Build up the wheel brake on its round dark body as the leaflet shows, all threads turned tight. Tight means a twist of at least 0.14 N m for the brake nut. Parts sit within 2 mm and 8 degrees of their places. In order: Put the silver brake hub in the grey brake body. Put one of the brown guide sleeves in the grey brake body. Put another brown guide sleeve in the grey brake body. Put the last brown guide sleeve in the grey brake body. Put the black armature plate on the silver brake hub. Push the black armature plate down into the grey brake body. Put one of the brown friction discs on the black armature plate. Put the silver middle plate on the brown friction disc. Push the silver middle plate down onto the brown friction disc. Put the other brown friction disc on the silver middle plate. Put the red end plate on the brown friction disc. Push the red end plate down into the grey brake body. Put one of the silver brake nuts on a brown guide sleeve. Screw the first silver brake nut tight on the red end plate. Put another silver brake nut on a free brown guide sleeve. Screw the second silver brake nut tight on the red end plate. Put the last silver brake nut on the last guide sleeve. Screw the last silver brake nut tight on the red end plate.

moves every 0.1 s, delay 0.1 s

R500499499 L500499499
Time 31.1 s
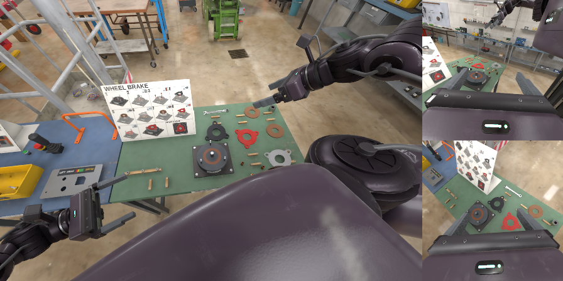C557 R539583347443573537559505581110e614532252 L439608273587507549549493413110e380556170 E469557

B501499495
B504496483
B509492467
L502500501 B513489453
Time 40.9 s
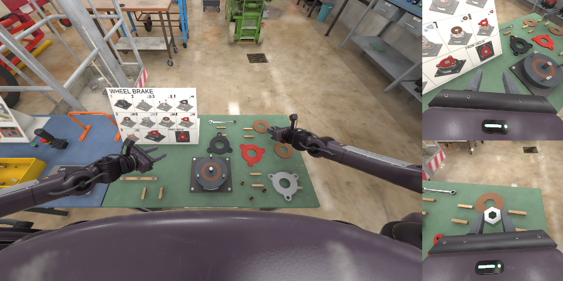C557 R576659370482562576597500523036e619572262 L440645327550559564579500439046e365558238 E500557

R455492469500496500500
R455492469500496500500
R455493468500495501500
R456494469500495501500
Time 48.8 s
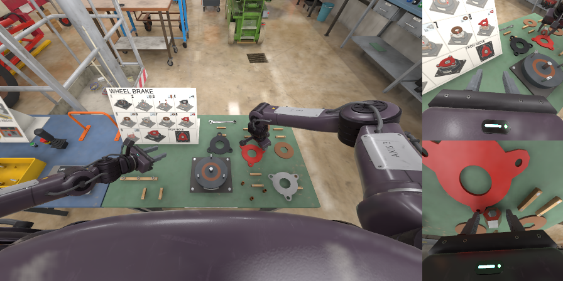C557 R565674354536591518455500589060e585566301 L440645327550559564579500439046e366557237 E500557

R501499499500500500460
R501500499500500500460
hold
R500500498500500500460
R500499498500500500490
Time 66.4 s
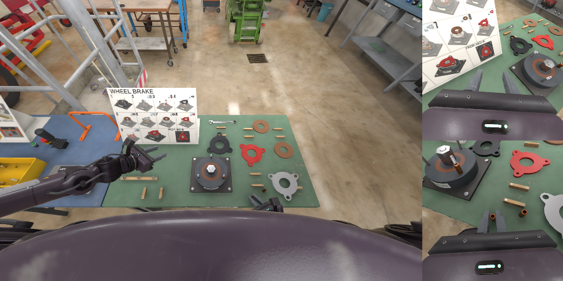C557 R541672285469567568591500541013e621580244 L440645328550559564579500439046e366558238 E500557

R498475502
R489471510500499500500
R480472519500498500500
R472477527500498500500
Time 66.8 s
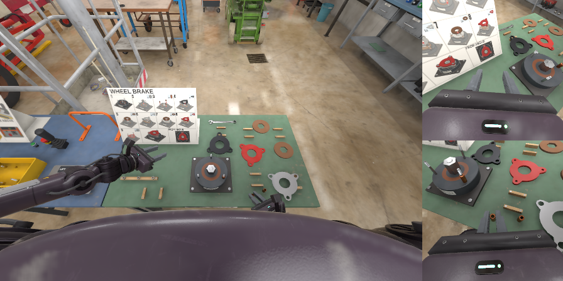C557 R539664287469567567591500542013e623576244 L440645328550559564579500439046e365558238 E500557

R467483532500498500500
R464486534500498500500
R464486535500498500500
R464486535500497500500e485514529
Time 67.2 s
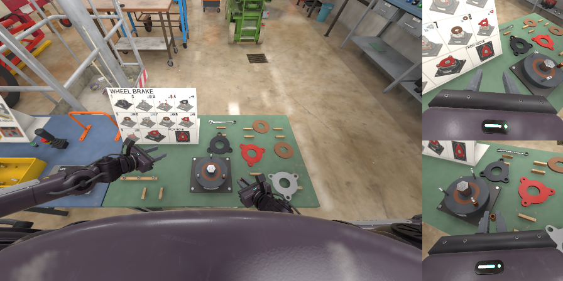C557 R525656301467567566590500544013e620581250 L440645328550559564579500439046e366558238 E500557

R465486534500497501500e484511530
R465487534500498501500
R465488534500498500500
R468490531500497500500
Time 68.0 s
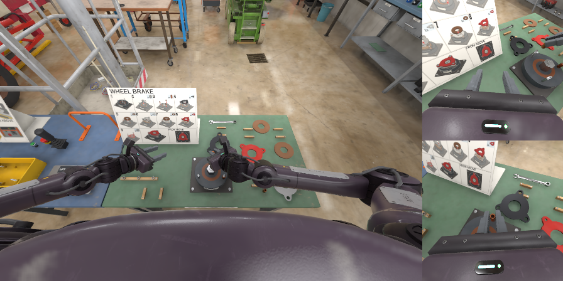C557 R497648329463567564587500550013e603593272 L440645327550559564579500439046e366558238 E500557

hold
hold
R501500499
R501501499
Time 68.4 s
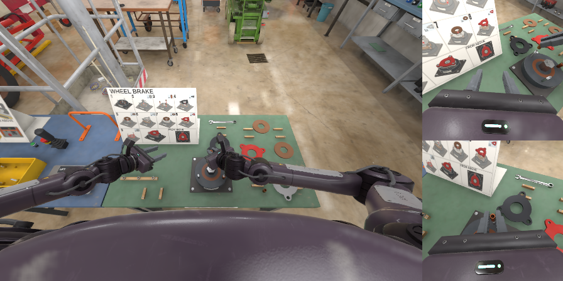C557 R495648330463567564586500550013e602594273 L440645327550559564579500439046e366558238 E500557

R501503499
R502505499
R501507499
R501509498
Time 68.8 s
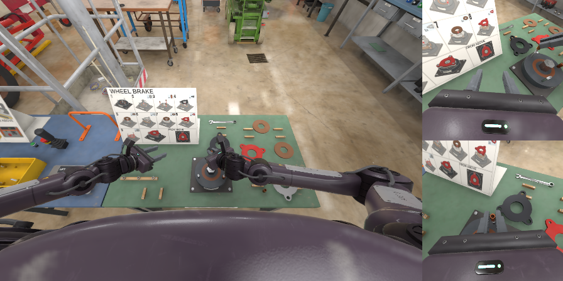C557 R495650330463567564586500550013e601594273 L440645327550559564579500439046e366558238 E500557

R501506498501500500500
R501501499
hold
hold
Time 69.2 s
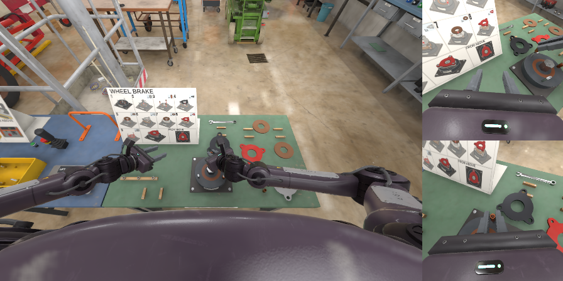C557 R495652330463567565586500550013e601594273 L440645327550559564579500439046e366558238 E500557

R501509499
R501519499
R501521499
R501518499
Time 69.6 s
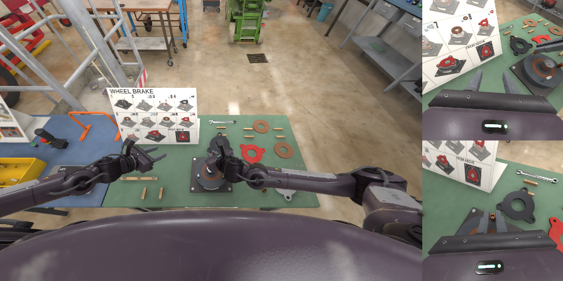C557 R495657330463567564586500550013e600596273 L440645327550559564579500439046e366558238 E500557

R501511499
hold
hold
R501501499500500500519
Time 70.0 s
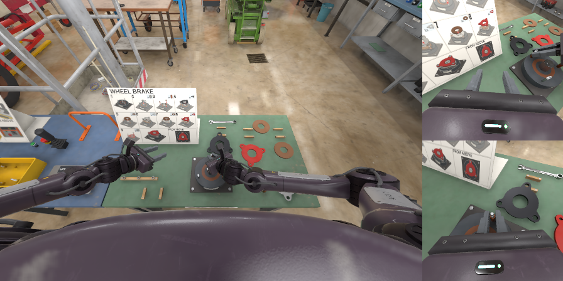C557 R495662330463566565586500550013e599597273 L440645327550559564579500439046e366558238 E500557

hold
R501500499
hold
hold
hold
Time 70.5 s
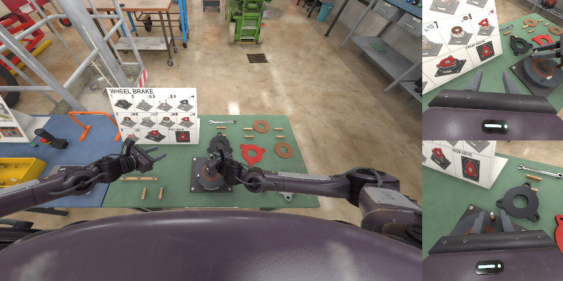C557 R495662330463567565586500550032e599597273 L440645327550559564579500439046e366558238 E500557

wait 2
R503489495
R507479491
R518479485500502500500
R529486478500505500500
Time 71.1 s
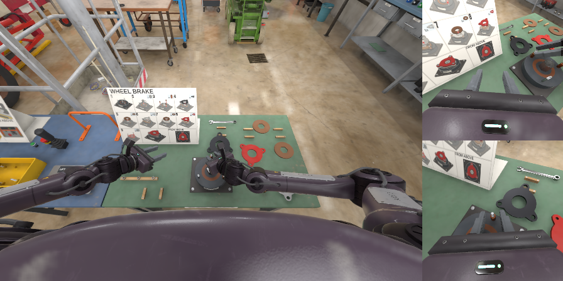C557 R497657328463567565586500550032e601595272 L440645327550559564579500439046e366558238 E500557

R537494474500506500500
R540499472500507500500
R542501472500507500500
R542503472500507500500
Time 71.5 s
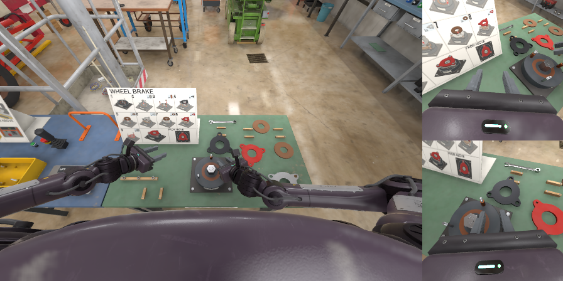C557 R513654317469567568591500542032e613587261 L440645327550559564579500439046e366558238 E500557

R542503472500507500500
R542503471500507500500
R542503472501507500500
R542503472501507500500
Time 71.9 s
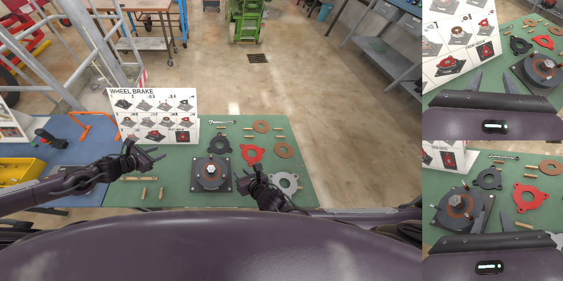C557 R529655306475567570594500533032e619581253 L440645327550559564579500439046e366558238 E500557

R542503472500508500500
R541504473500508500500
R538507476500506499500
R532509480500505499500
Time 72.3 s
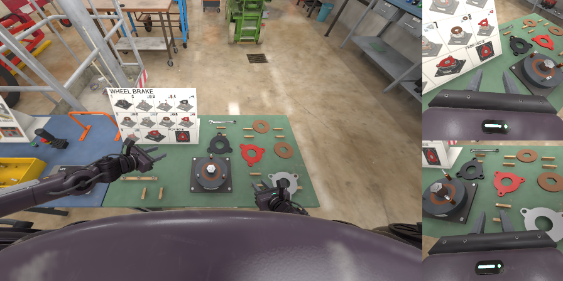C557 R548656295483567572597501522032e624572244 L440645328550559564579500439046e366558238 E500557

R522510489500504500500
R512510495
R505507498500501500500
hold
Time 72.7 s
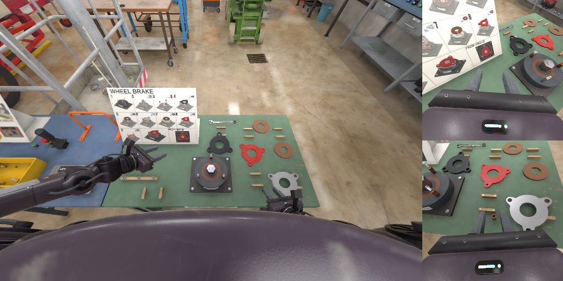C557 R558660290487567573599500517032e625568241 L440645328550559564579500439046e365558238 E500557

hold
hold
hold
R499508502
R499516506
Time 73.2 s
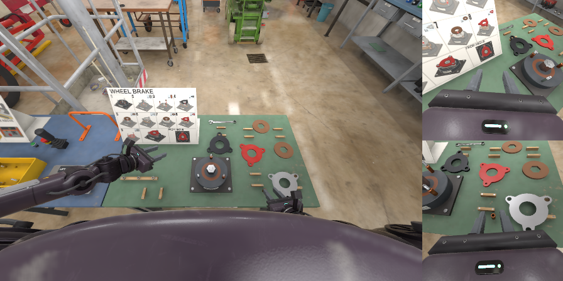C557 R558662290488567573599500517032e625570241 L440645328550559564579500439046e366558238 E500557

R499518507
R499517506
R499515505
R499512504e495510507
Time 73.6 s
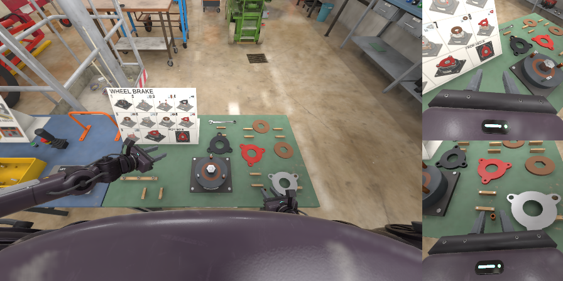C557 R558669292488567573599500517032e623574243 L440645328550559564579500439046e365558238 E500557

R499507502
hold
hold
R501499499500500500468
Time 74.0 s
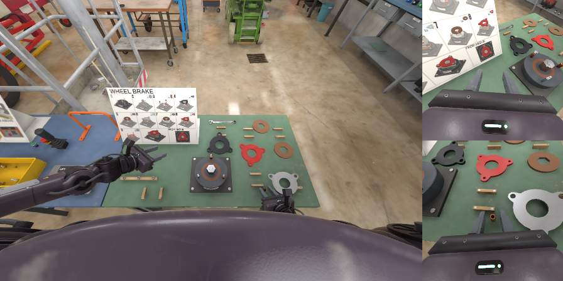C557 R557672294488567573599500517032e622577245 L440645328550559564579500439046e366558238 E500557

hold
R500499499
hold
hold
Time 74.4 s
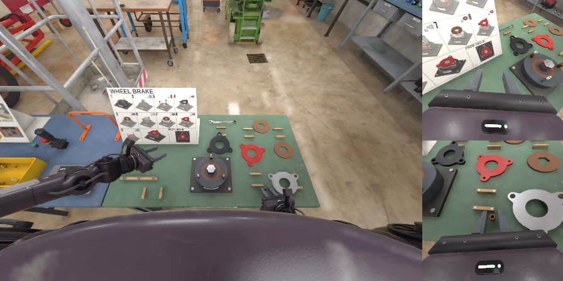C557 R557672294488567573599500517015e623576245 L440645328550559564579500439046e365558238 E500557

hold
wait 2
R497488499
R491476500500498500500
R478473503501495500500
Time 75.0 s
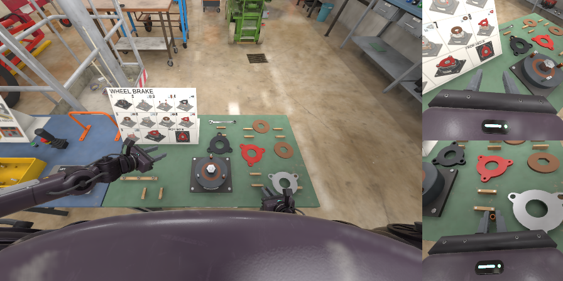C557 R557670294487567573599500517013e623576244 L440645328550559564579500439046e365558238 E500557

R464476506501492500500
R454478508500489500500
R450480508500488500500
R449481507500488500500e489518517
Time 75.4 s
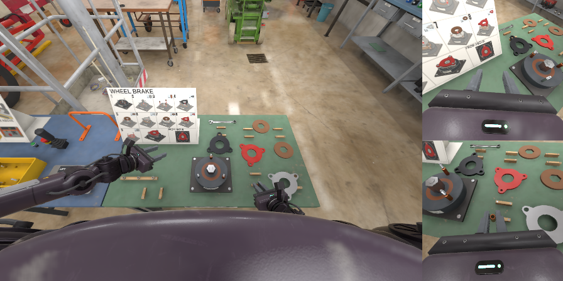C557 R542659296479567571596500528013e623576246 L440645328550559564579500439046e365558238 E500557

R449481507500488500500e488518520
R449481507500488500500e487518521
R449482507500488501500e485517522
R450482506500488501500
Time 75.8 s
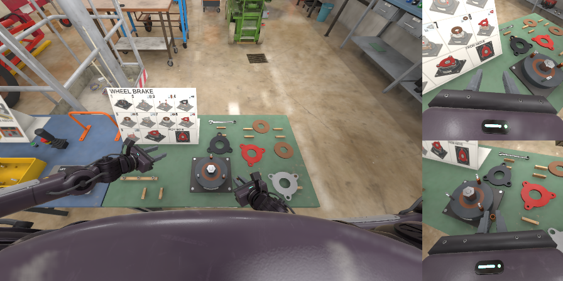C557 R517650300466567566588500547013e615586256 L440645328550559564579500439046e366558238 E500557

R450482506500488500500
R449483506500487500500
R450487506500488500500
R455498505500489500500
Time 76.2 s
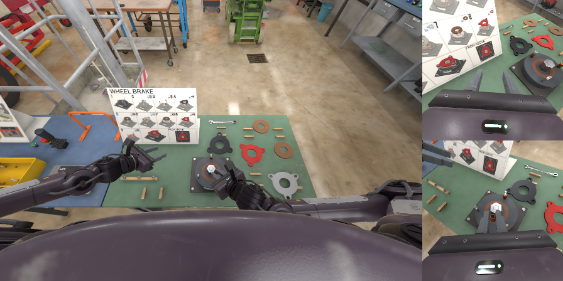C557 R497644303455567559580499561013e609592265 L440645327550559564579500439046e366558238 E500557

R462508504500490501500
R477514502500494501500
R493516499
R500510498
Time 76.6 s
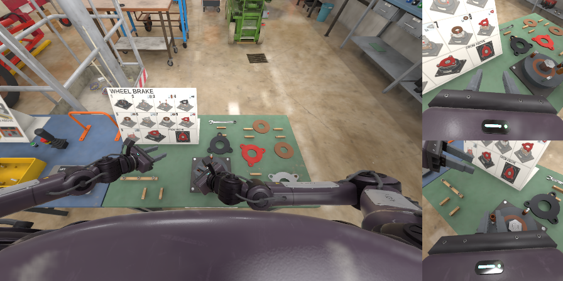C557 R481646305448567553571499571013e599598271 L441645327550559564579500439046e366558238 E500557

hold
hold
R501500499
hold
R501502499
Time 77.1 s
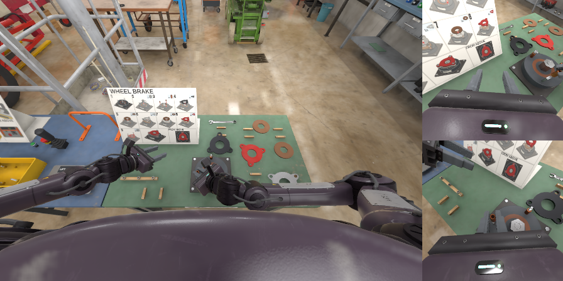C557 R480649305448567553571500571013e598598272 L440645327550559564579500439046e366558238 E500557

R502505498
R502508498
R501509499
R501506499
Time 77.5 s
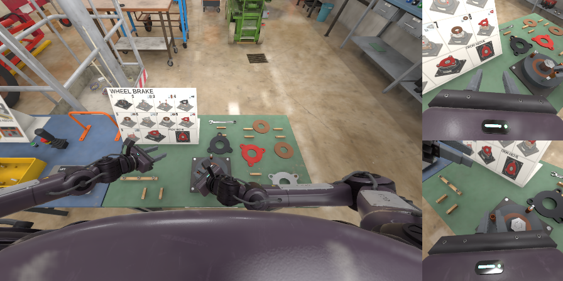C557 R481651305447567553571500571013e598599271 L440645327550559564579500439046e366558238 E500557

R501502499
hold
hold
R501509499
R501518499
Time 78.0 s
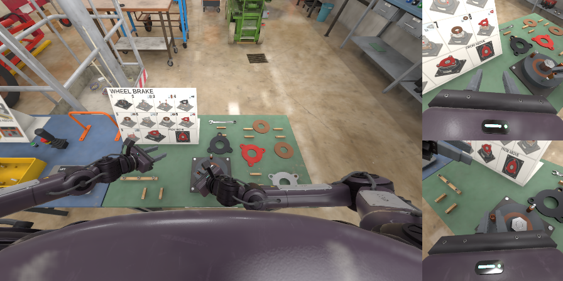C557 R481654305448567553571500571013e597600271 L440645327550559564579500439046e366558238 E500557

R501521499
R501518499
R501511499
hold
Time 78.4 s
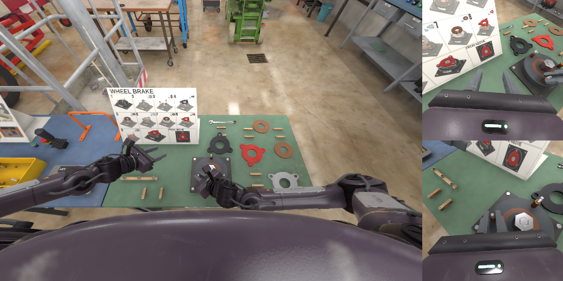C557 R481662305448567553571500571013e596601271 L440645327550559564579500439046e366558238 E500557

hold
R501501499500500500519
hold
hold
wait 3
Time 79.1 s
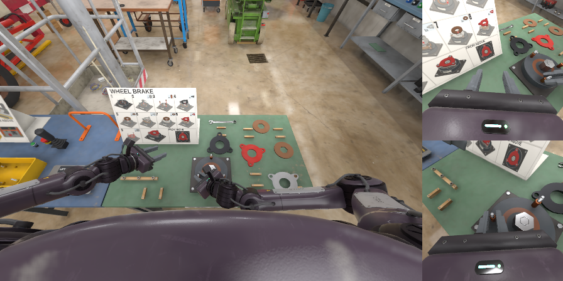C557 R481662305447567553571500571022e596601271 L440645327550559564579500439046e366558238 E500557

hold
hold
hold
R503487497
R505475497499500500500
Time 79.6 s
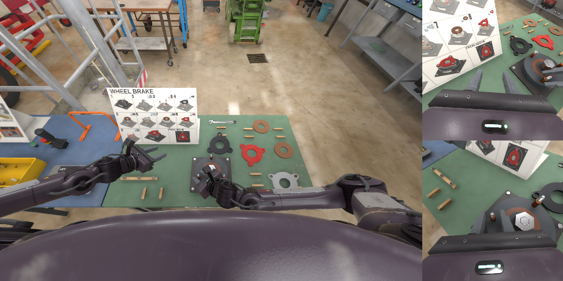C557 R481661305448567553571500571032e596601270 L440645327550559564579500439046e366558238 E500557

R509470503497501498500
R513470510496502496503
R516479518494503495500
R518492524492503493500
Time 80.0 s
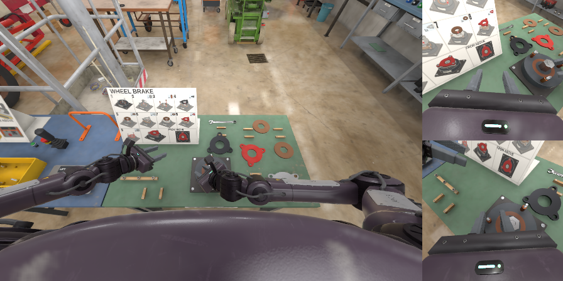C557 R486648310452572550573500569035e601596271 L440645327550559564579500439046e366558238 E500557

R520499529491504492503
R523503533490505491500
R525506536488506490500
R526508539487506489500
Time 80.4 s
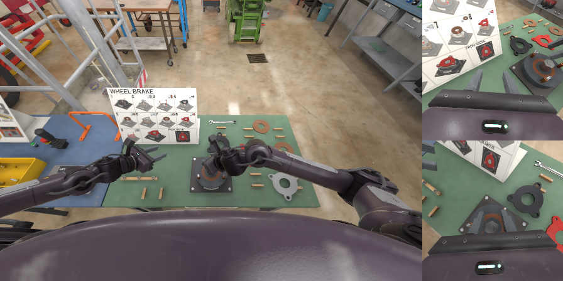C557 R494649322464583543577500564038e597598274 L440645327550559564579500439046e366558238 E500557

R527508540487506489504e472490534
R527508540487506489500e476476540
R527508539487506488503e478466542
R527510539487506488500e476462540
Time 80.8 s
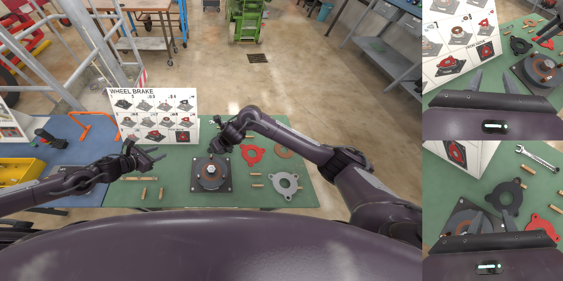C557 R505653340482594528582499557045e586594287 L440645327550559564579500439046e366558238 E500557

R525514537488506489500e473464534
R522518531491505492500e472472526
R517521524493503494500e473484517
R511521514496502496500
